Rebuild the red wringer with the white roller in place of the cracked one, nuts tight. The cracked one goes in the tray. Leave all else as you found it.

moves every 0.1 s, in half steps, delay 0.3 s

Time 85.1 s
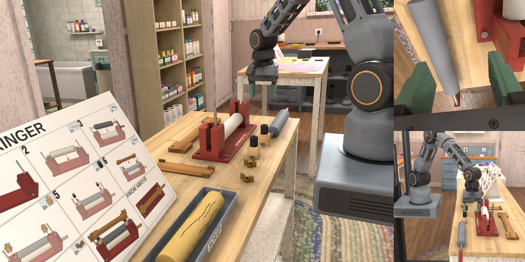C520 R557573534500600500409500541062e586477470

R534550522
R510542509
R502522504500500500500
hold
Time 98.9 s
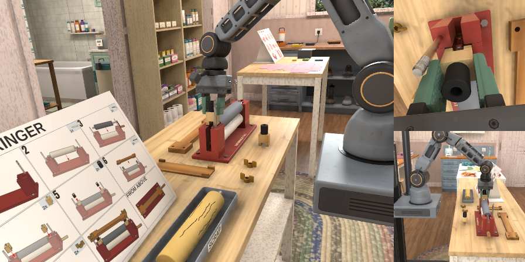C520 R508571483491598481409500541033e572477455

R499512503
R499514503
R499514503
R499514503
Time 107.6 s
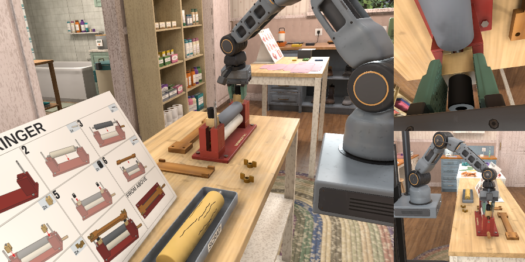C520 R534574541508598519409500541033e574484474

R499512503
hold
hold
hold
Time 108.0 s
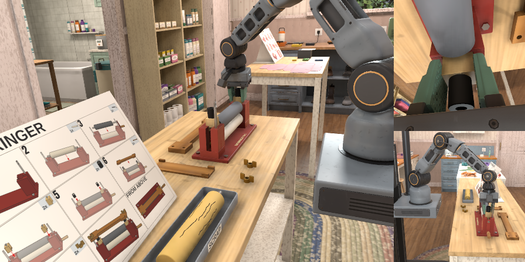C520 R534576541508598519409500541033e573485474

R499504503500500500524
hold
hold
hold
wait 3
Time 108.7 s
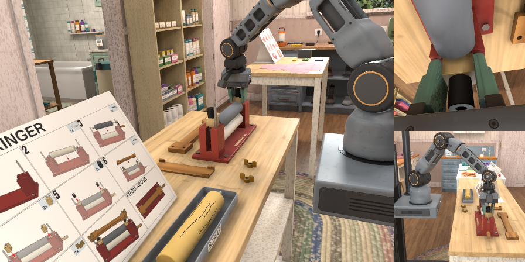C520 R534576541508598519409500541033e573485475

hold
R499500503
R499480503
R499454503
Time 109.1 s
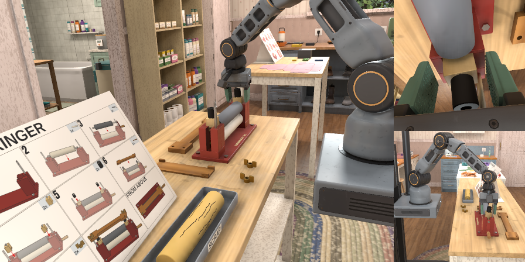C520 R534576541508598519409500541057e573485475

R499430503
R495418502
R470432496496500502500
R441458489491500504500
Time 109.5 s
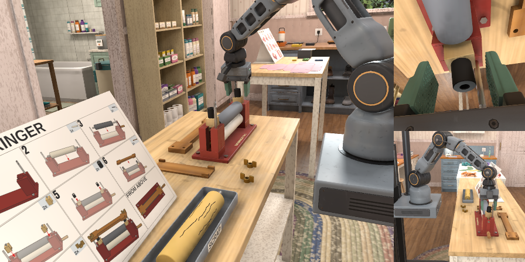C520 R534569541508598519409500541057e575483473

R419496485488500503500
R412526484486500504500
R418554483489500505500
R428572486489500505500
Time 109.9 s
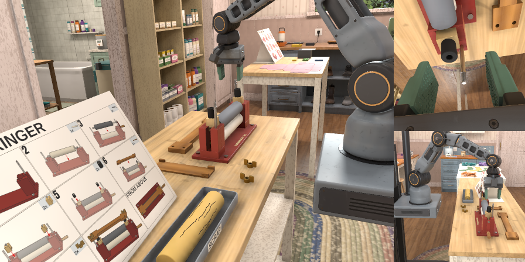C520 R525555539506599515409500541057e575482470

R434580485491500504500
R437582486492500506500
R437582486492498506500
R441580489491498504500
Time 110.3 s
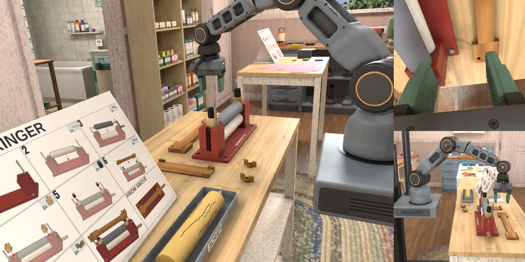C520 R508567535504600506409501541057e564491475

R463570495495500502500
R485556500
R496532502
R499514503
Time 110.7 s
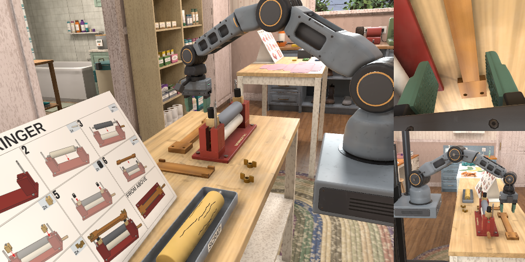C520 R496584532501600500408501540057e555504479

hold
hold
hold
hold
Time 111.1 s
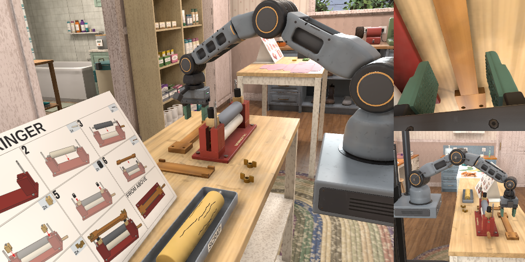C520 R495589532500600500408500540057e552508480

R499524503
R499546503
R499560503
R498558501
R498550501
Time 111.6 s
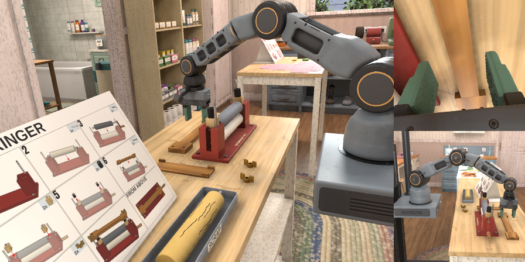C520 R495592532500600500408500540057e552508480

R499538503
R499522503
R501510502
hold
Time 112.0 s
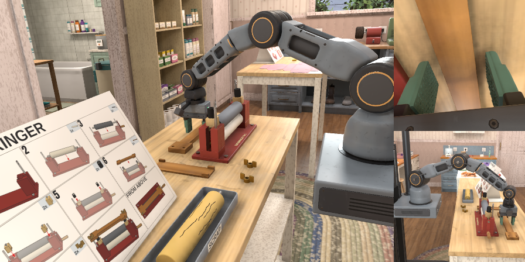C520 R495603532500600500408500540057e550514482

hold
R499502503500500500460
R499504503500500500460
R499504503500500500460
R499504503500500500460
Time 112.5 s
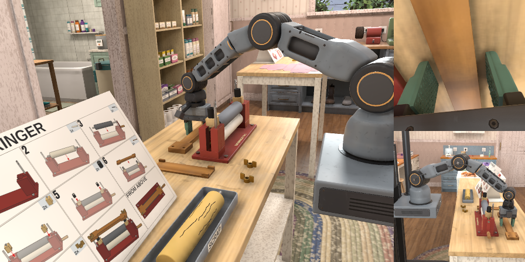C520 R495605532500600500408500540057e550515483

R499502503500500500460
R499504503498500501464
R499500503
R499478503
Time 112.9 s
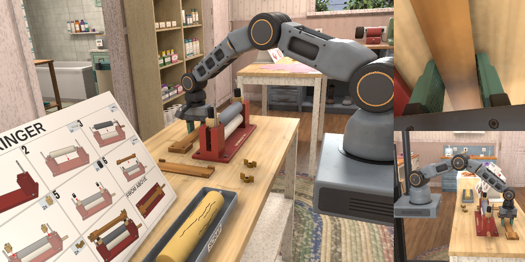C520 R495605532500600500408500540036e550515483

R500452500500500500500
R510426493
R519410487
R524404485
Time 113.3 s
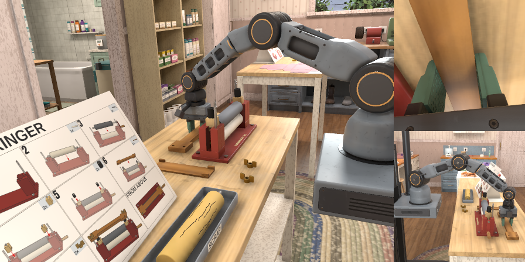C520 R495603532500600500408500540036e550514482

R525404482
R525404482
R525406482
R526406484
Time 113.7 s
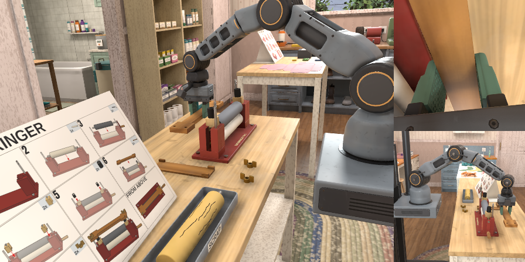C520 R498584529500600501408499540036e556501478

R529408481
R542420471
R557440460498502501500
R565474454
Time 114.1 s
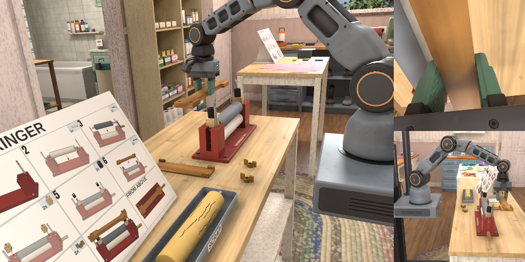C520 R504562525500600501408500540036e564488471

R565506454
R540532472499500498500
R514544492
R499534503
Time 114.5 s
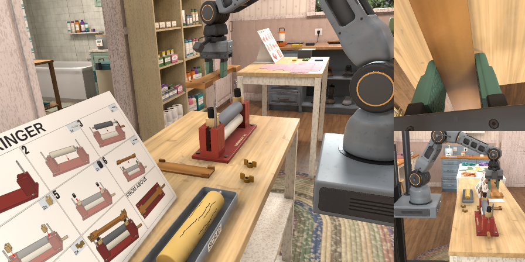C520 R516549516499600500409499541036e575477461

R499514503
hold
hold
hold
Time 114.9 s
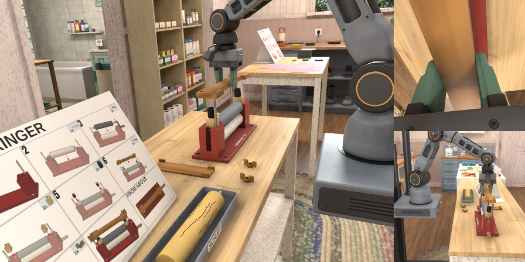C520 R521556512500600500409500541036e578475459

hold
R499504503
R499506503
R499508503
R499510503
R499514503
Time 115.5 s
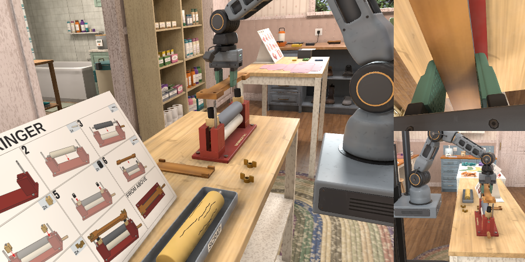C520 R521556512500600500409500541036e578475459

R499514503
R499514503
R499514503
R499514503
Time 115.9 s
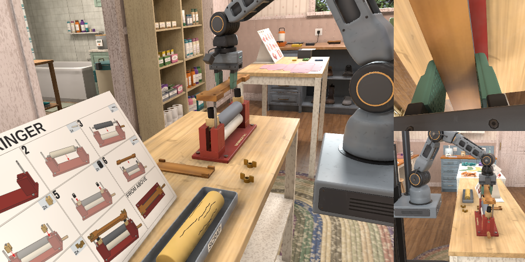C520 R521558512500600500409500541036e577476459

R501512502
R501512502
R499512503
R499514503
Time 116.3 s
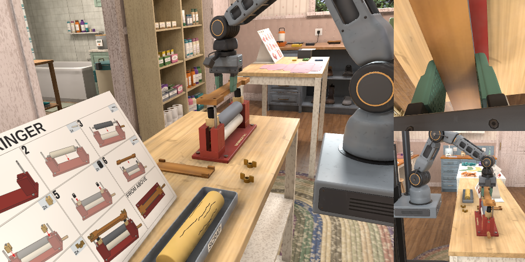C520 R521561512500600500409500541036e577476460

R499514503
R499514503
R499514503
R499510503
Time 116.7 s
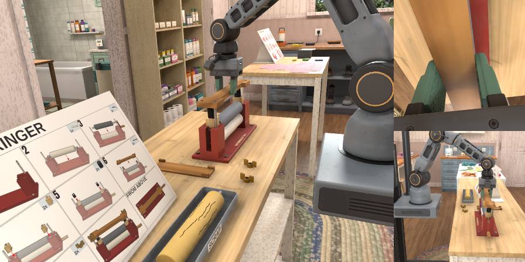C520 R521563512500600500409500541036e576477460

hold
hold
R499506503498500501510
hold
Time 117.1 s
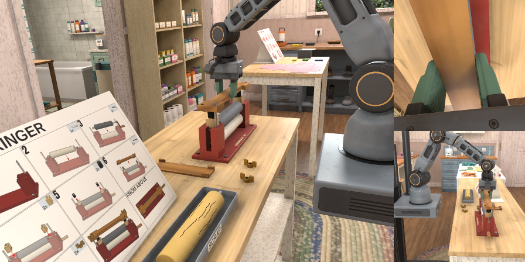C520 R521565512500600500409500541036e575477461

hold
hold
R499498503
R499478503
